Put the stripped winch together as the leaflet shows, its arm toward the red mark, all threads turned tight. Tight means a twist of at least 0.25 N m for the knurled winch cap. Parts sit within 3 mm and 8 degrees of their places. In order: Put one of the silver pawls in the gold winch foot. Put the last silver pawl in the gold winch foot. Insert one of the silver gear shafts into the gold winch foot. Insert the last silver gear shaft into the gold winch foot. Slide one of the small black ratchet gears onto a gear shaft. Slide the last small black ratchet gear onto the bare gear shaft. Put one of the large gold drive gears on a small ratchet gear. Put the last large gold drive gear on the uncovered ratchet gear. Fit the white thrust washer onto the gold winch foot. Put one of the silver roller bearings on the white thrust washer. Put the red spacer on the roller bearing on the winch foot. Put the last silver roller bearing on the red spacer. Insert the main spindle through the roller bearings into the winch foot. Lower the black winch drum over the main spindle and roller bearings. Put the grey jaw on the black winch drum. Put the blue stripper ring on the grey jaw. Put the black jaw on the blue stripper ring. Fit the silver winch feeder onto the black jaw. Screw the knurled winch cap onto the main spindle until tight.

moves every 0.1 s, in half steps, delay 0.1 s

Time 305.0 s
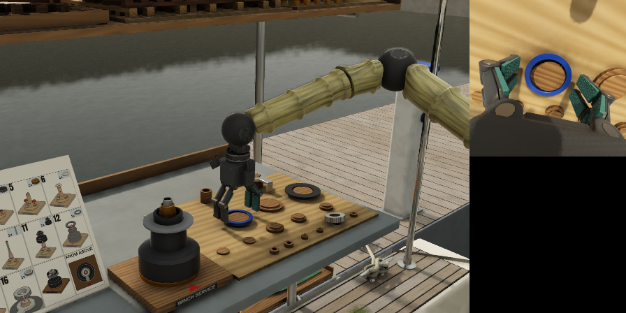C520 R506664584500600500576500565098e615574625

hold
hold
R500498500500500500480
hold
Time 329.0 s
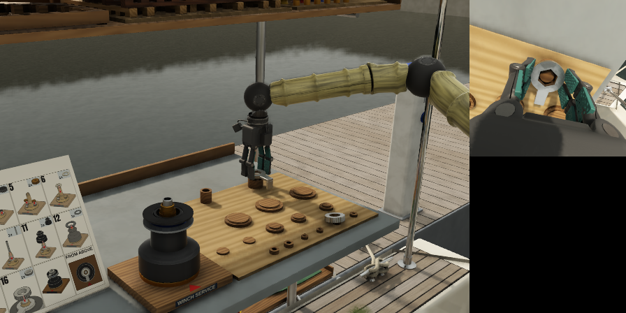C520 R521656645500600500577500564055e640581639

R485458461e487480490
R474458437e474476485
R463460409e462474478
R455458391e452470472
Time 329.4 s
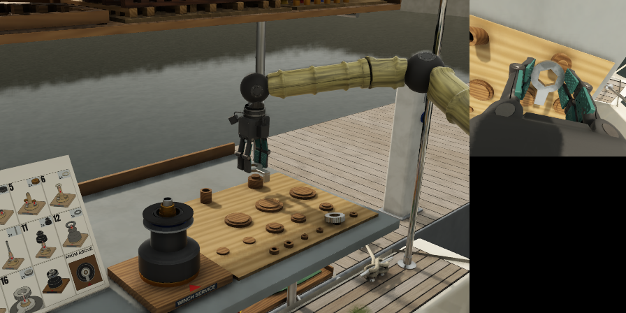C520 R517648635499600500577500564055e638578637

R452456384e447468467
R453454382e445466463
R454456383e440468460
R453456385e442468457
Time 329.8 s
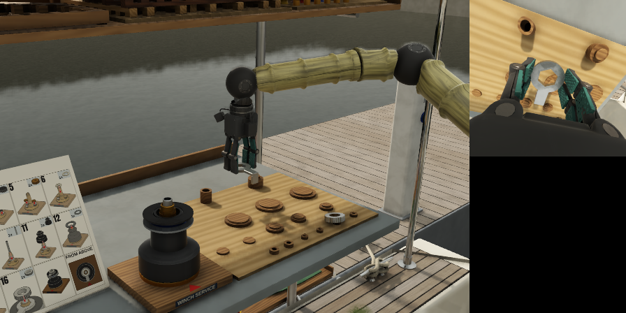C520 R507639610500600500577500564055e627571630

R453456385500498500500e439470453
R453456382e437470449
R453456382e437470445
R453456382e437470440
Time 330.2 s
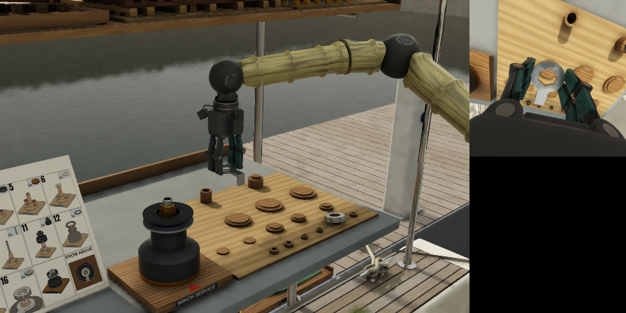C520 R497630585500600501576500565055e614564620

R453456385e438474436
R452456384e440474433
R453458385e439478430
R453460385e441480426
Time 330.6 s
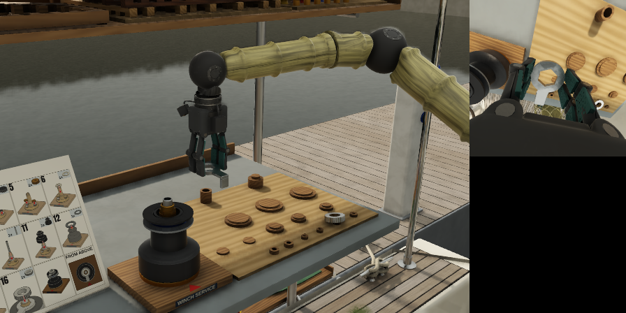C520 R486621560500600501576500565055e600558606

R454466383e440484424
R453474382e439488418
R453484382e440494416
R454494388e443502418
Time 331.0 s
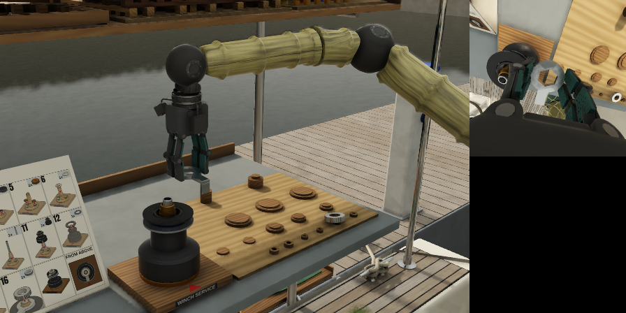C520 R476614535500600501576499565055e586554588

R464500407
R473506431
R485520461
R494532483497498501500
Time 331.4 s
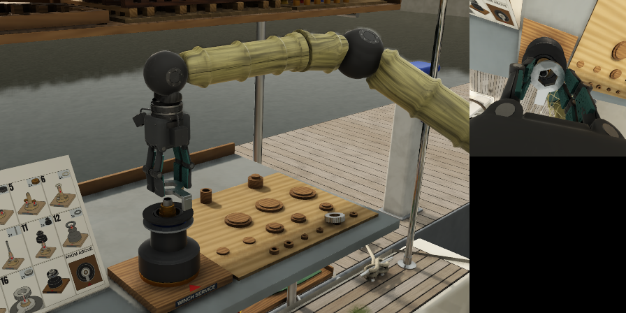C520 R469615517500600501576499565055e576555573

R498532496
R499520502
R502508501
hold
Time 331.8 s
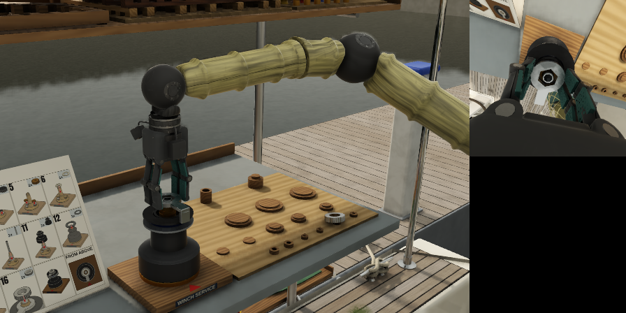C520 R468621515500600500576500565055e574557572

hold
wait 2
R502498501
hold
hold
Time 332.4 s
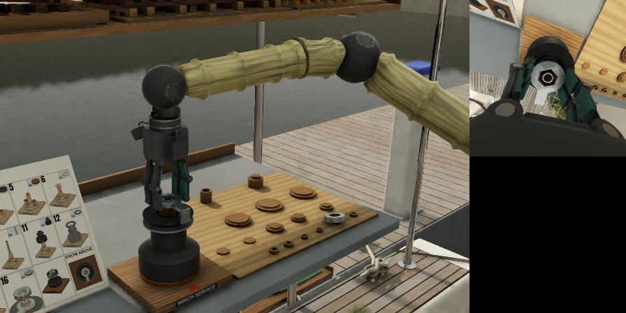C520 R468621516500600500576500565055e574557572

hold
R501506498
R498512499501498498500e495512501
R498516499e495514501
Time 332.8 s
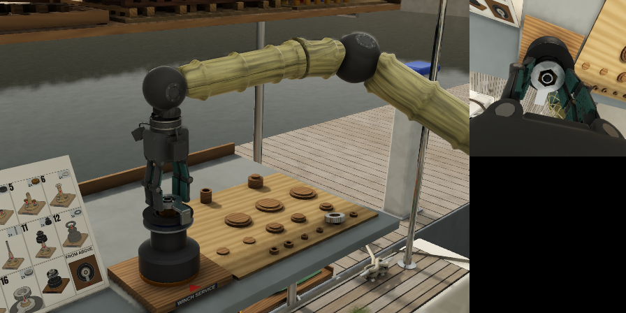C520 R468622516500600500576500566055e574557572

R500516500e496510502
R501510498
R501504498
R501504498
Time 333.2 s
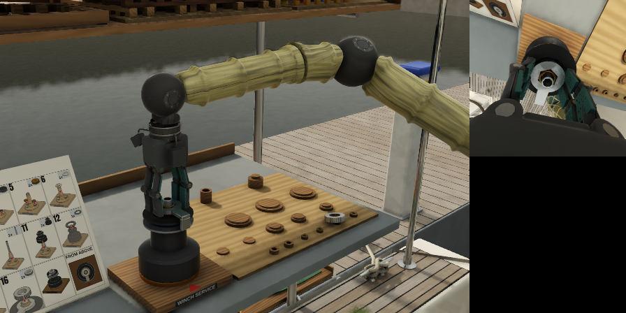C520 R468625516500600500575500566055e573560573

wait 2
R499504497
R500504496500498500500
R499502497500500500500
R501496498498504499500
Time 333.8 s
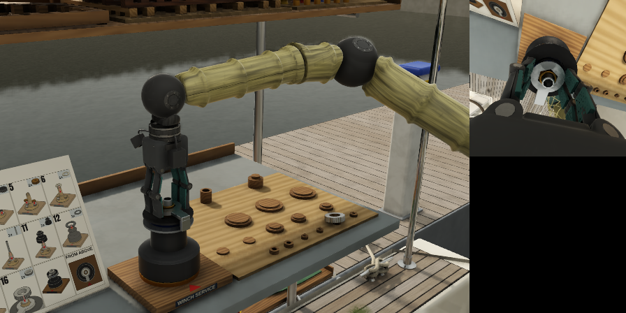C520 R468626515500600501575500566055e573560573

hold
R501498498500498500500
R502498501
hold
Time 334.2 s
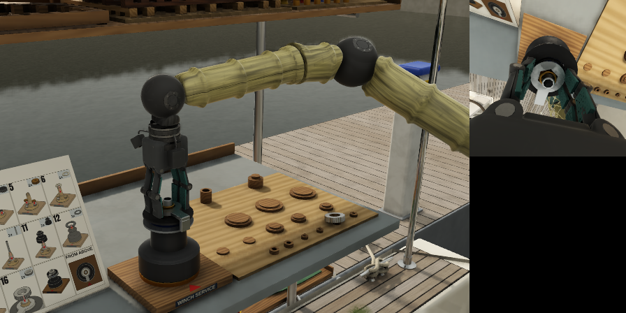C520 R468625515500600500575500566055e573560573

hold
hold
R500502500
R500508500500500500512
hold
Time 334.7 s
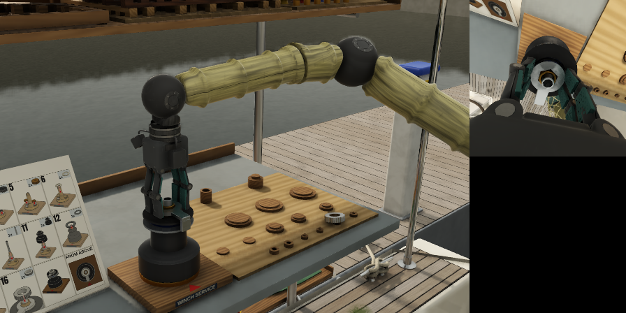C520 R468626516500600500575500566055e573560573

R501502498
hold
hold
hold
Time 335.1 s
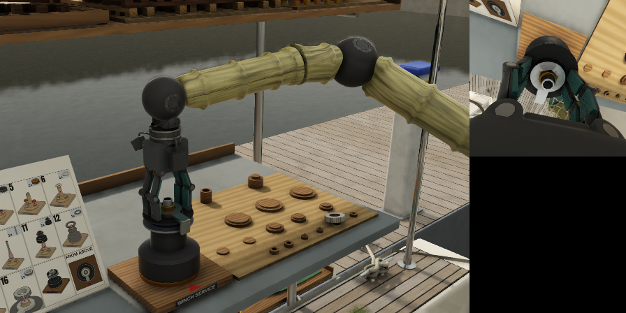C520 R468627515500600500575500566067e573560573

R502486501
R503470502500500500503
R514456508500502500500
R528452519498502499500e526478522
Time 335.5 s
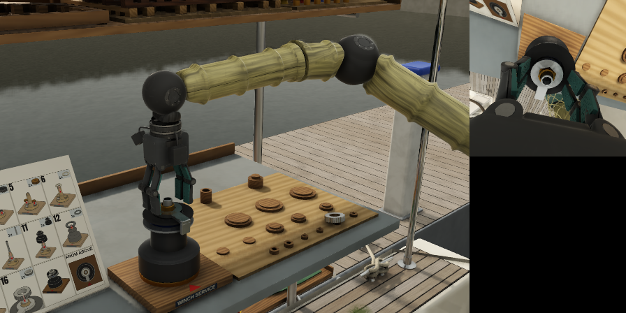C520 R469622516500600500575500566070e574558573

R554450538497504498500e545474549
R577452554498506496500e565468570
R597462563496508495500e581470584
R606480569495508497500e592478593
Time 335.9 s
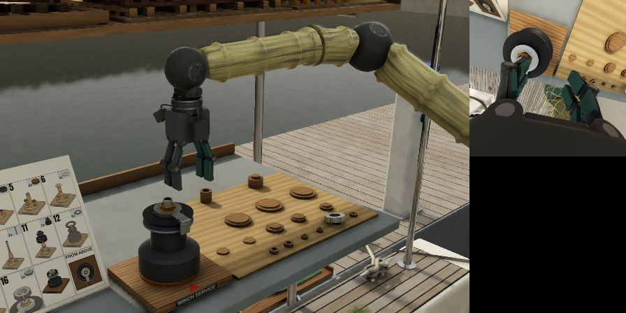C520 R482612525502600498578500563070e584552582

R607512574495508497500e592494597
R606536573496508495500e589508593
R604552572494508494500e587520590
R602558571494508494500e589526586
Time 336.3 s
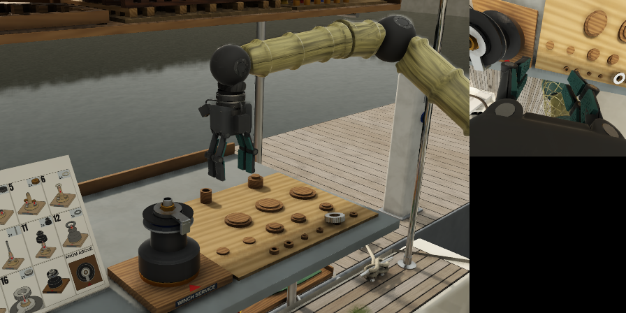C520 R505616540503600495581501558070e603550603

R602558571496508495500e590528580
R603558569496506495500e593532575
R601558568494506494500e598536571
R601558568494508494500e600540567
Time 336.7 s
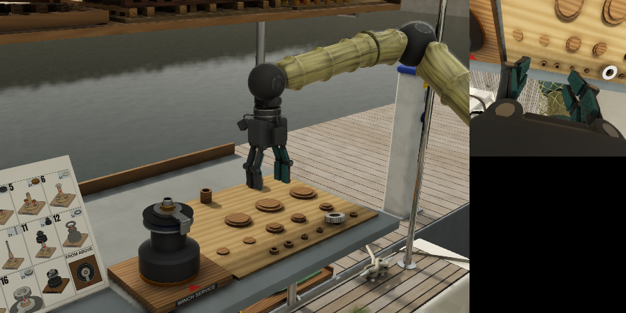C520 R527628555505599490584501554070e623556621

R603558569496508495500e604546563
R601558568495508497500e607550558
R601558568495508497500e611556553
R600556567496508495500e610556545
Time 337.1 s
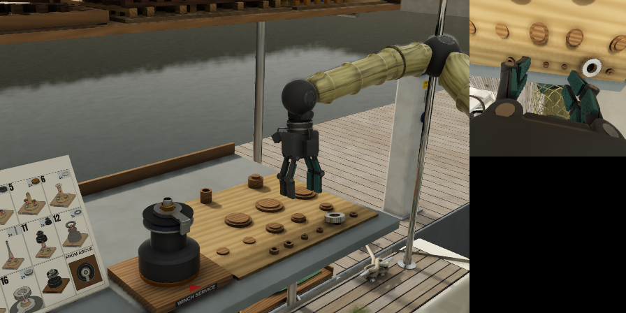C520 R549641570506599486587502548070e646566635

R595554564496506495500e606556536
R584550558498506496500e600554528
R563544543498504496500
R539536528499504497500
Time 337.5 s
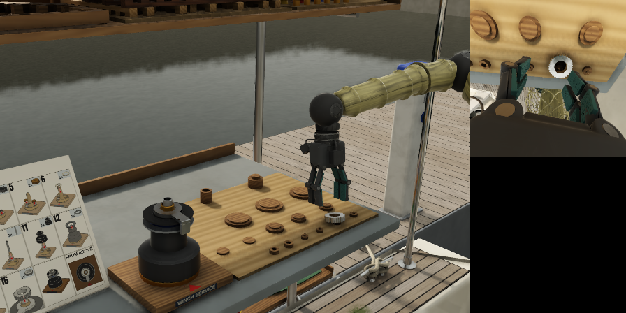C520 R568652584507598482590502544070e670578643

R519528511
R506520501
R500510500
hold
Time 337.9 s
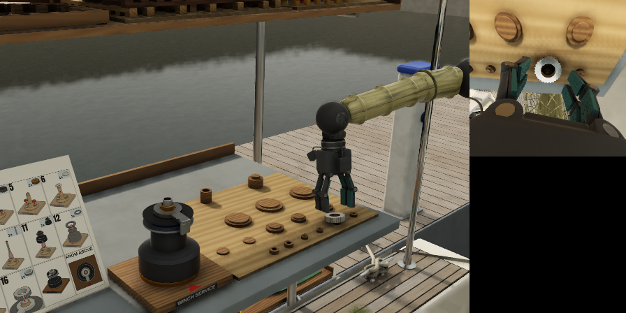C520 R572658586508598482590501543070e676583645

R498500499
hold
hold
hold
R498508499498498499500
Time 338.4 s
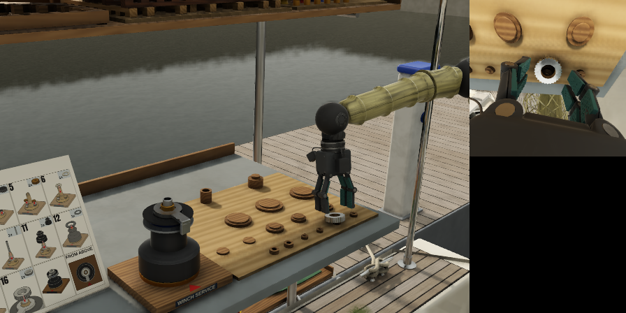C520 R572658586508598482590501543070e676583645

R499518497
R501524498
R502522497
R502518497
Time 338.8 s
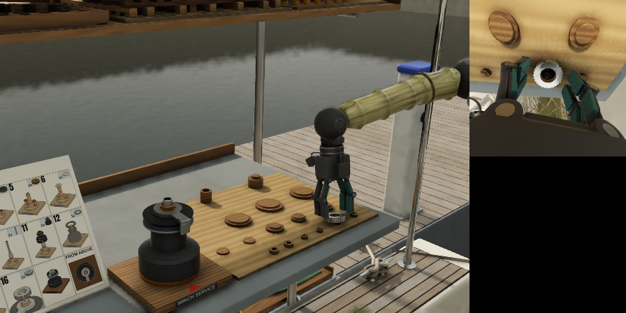C520 R572662586509598481590501544070e675584645

R501512498
R500506500
hold
R501500498499500502477
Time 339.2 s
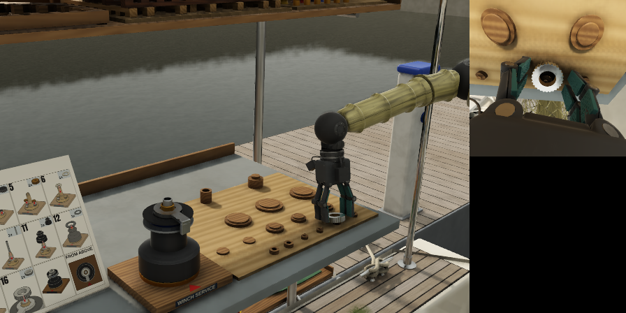C520 R572665586508598481590501544070e675585645

hold
R501498498500500500500
R498498499
hold
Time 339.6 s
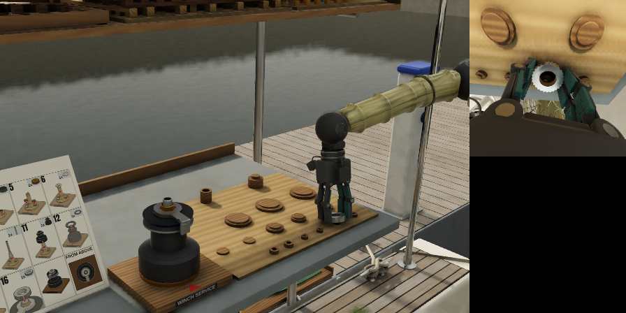C520 R572665586508598481590501544053e675585645

hold
R501500498500500500493
R501500498500500500504
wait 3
R498486499
R498472499e503498499
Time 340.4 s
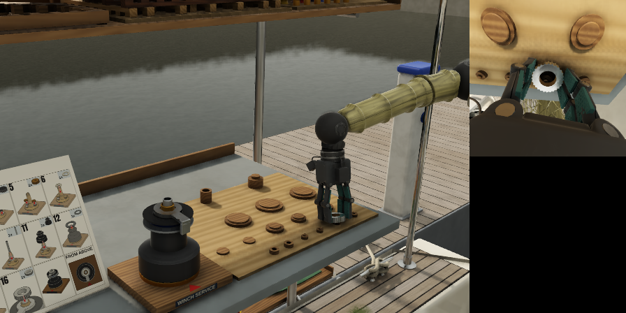C520 R572665586508598481590501544053e675585645

R498462496
R492458493500498500500
R473458482502490501500
R452462467503482499500
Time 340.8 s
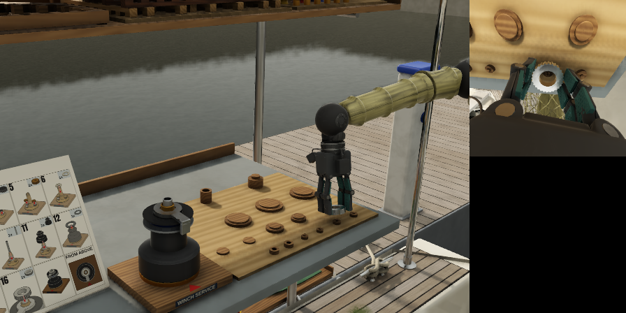C520 R572657585508598481590501544053e675583644

R426462448504474500500e402452478
R406460434505468503500e379452469
R398458429504464505500e372452458
R394456427504462505500e373456452
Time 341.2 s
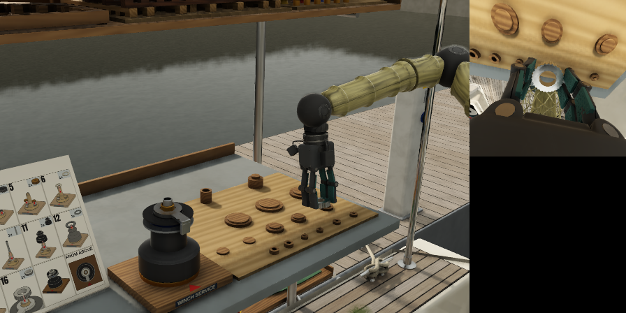C520 R557649575510598486580500560053e655573640

R393456426504462505500e376464446
R393456426503462506500e382468441
R393458426503460506500e387476436
R393456426503460506500e391480432
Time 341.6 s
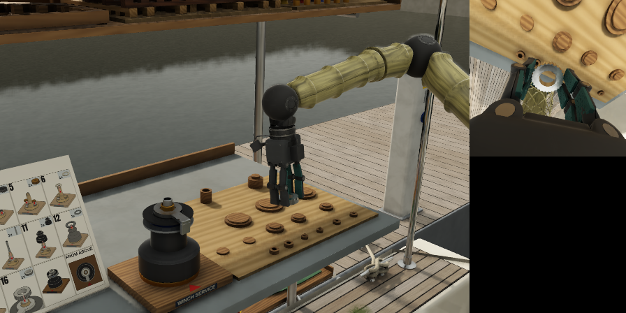C520 R534640560511599492560500580053e628564628

R391456425503462506500e396484428
R393456426502462508500e403488425
R392456428502462508500e408492423
R393456429502462508500e411494418
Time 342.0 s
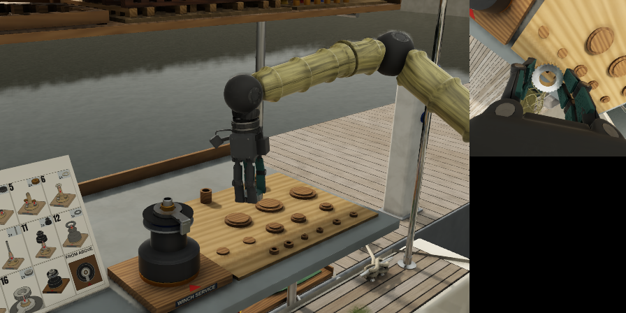C520 R510630544509600497534500594053e605561612

R392458428502462508500e415498416
R392458430502462508500e419504413
R398458434500464507500e424506412
R404460438500466507500e433508412
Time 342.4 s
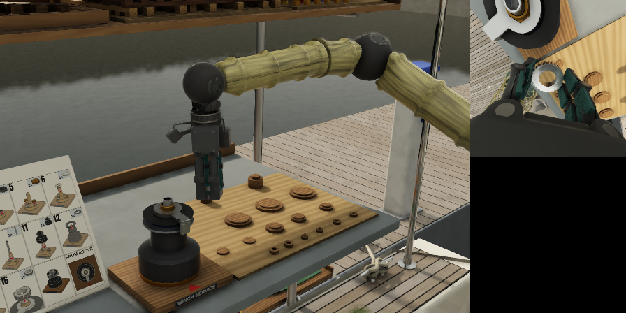C520 R487621528505600500506500600053e586561593

R421470449500472507500
R442482464499480506500
R467504481500488504500
R483524493501494503500
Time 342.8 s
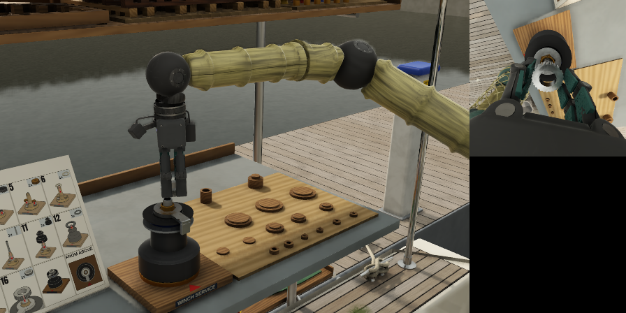C520 R470614516501600500485500599053e574563576

R494530499
R498522499
R502510501499500502500
hold
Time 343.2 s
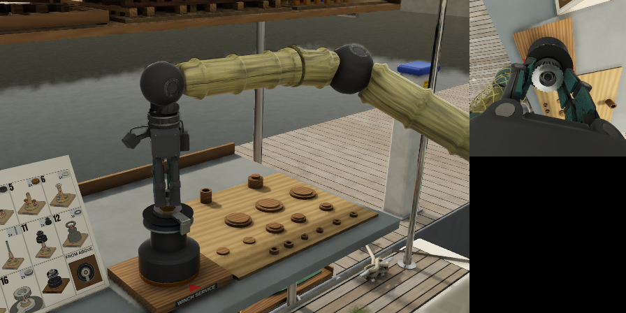C520 R468620515500600500482500598053e572565575

R501500503
hold
hold
hold
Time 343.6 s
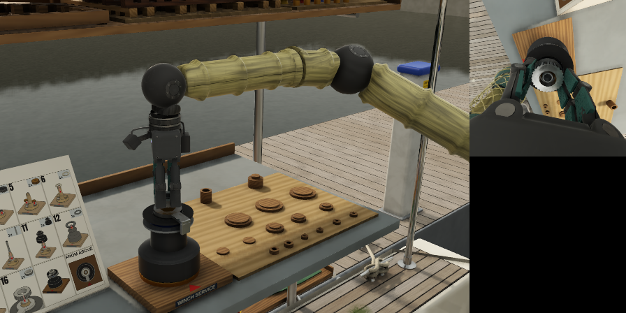C520 R468620515500600500482500598053e572565576

R502502501
R500508500498500499500
R500510500
R500508500
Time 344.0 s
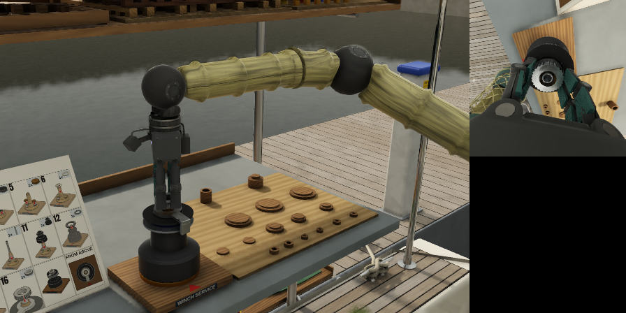C520 R468621516500600499482501598053e572565576

R500502500
hold
hold
R500502500500528500500e502500501
R500502500500560500500
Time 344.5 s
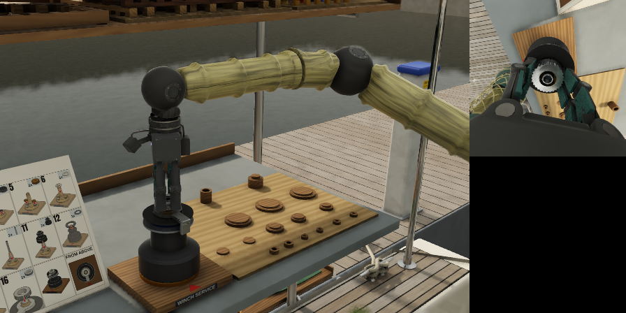C520 R468622515500600499482501598053e572566576

R500502500500584500500e507478492
R500502500500600500500e506474490
R501504498500606500500
R501504498500608500500e507470483
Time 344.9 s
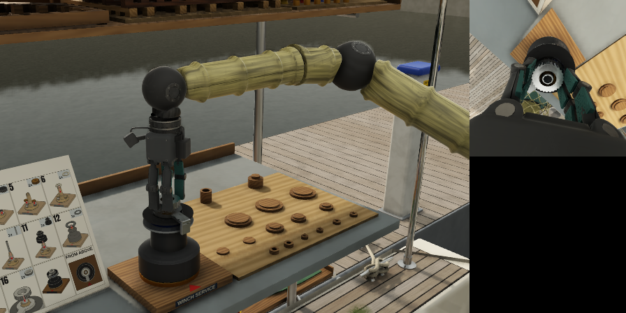C520 R468622516500600499539501592053e573562575

R501504498500608500500
R501504498500606500500e508470479
R499504497501606498500
R499504497501608498500e506470474
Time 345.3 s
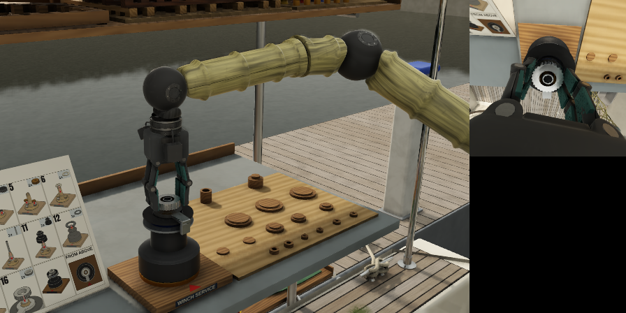C520 R468622516499600499593501536053e575555571

R499504497502610501500
R499504497502610501500e507466467
R499504497500612500500
R500504496500612500500e508468463
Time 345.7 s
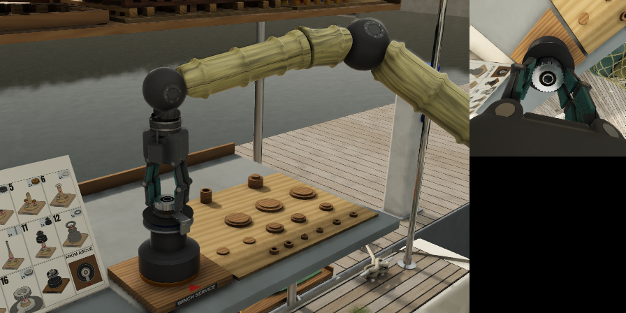C520 R468622516499600500590501456053e577548565

R500504496502612501500
R500504496503614499500e507468456
R500504496501614498500
R500504496500612500500
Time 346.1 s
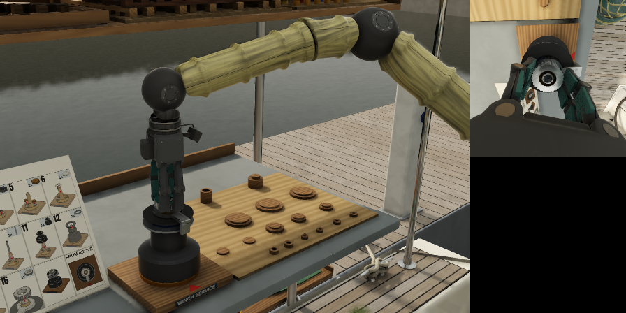C520 R468622516500600501527501404053e578541556

R500504496502612501500e507472448
R500506496503612499500
R500506496501614498500
R500506496501614498500e505480443
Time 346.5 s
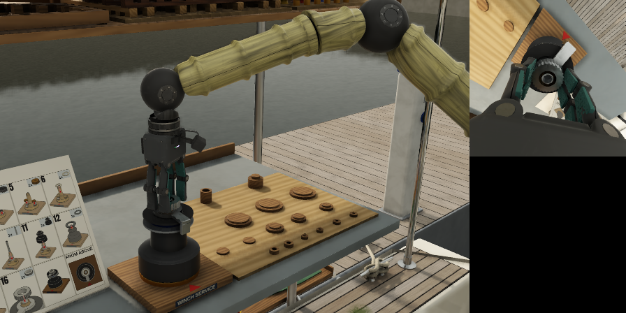C520 R468622516500600501446501416053e580535546

R502506497500612500500
R502506497500612500500
R500506496503612499500e504486438
R502506497503612499500
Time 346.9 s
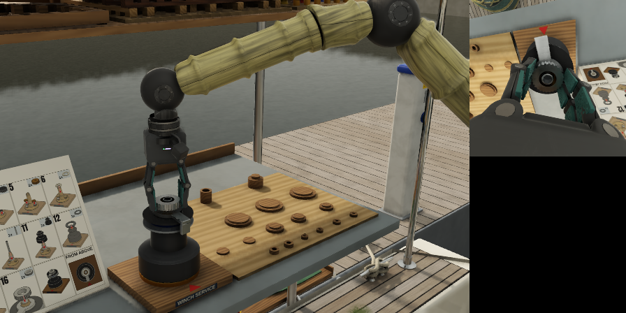C520 R468622516501600499401500485052e582530533

R502506497501602498500e502496462
R502506497501584498500e498500483
R502506497501554498500
R502506497498522499500
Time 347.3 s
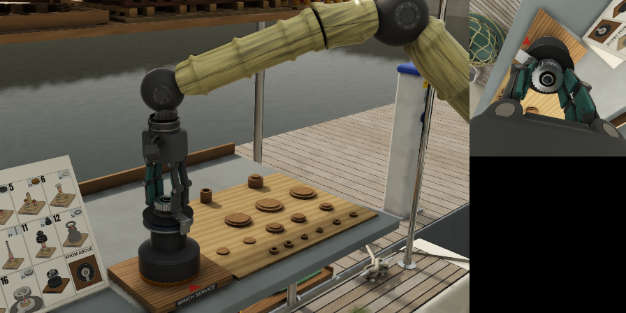C520 R468622516500600500417500556052e582528525

hold
hold
R502506497501500498510
hold
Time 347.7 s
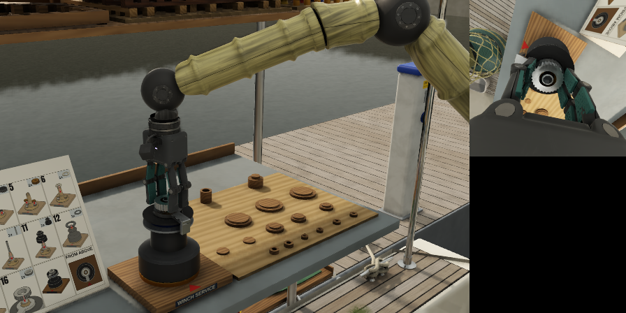C520 R468622516500600499424500565052e582528524

hold
hold
R500498500498492499500
R500500500498468499500
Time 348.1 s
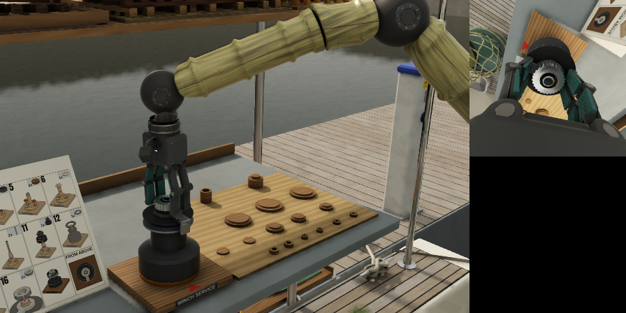C520 R468623516501600500424501565063e582528523

R500500500500438500500
R502498501499412502500e498508552
R501498498499394502500
R499500502500386500500
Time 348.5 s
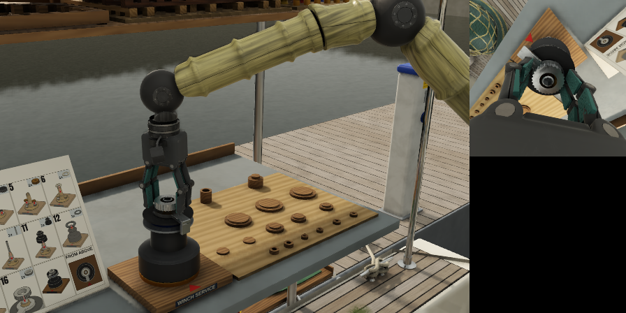C520 R468622515501600500404501528063e582529530

R500500500500386500500e492522562
R501500498498386499500
R499498502498386499500
R499500502500386500500e491528555
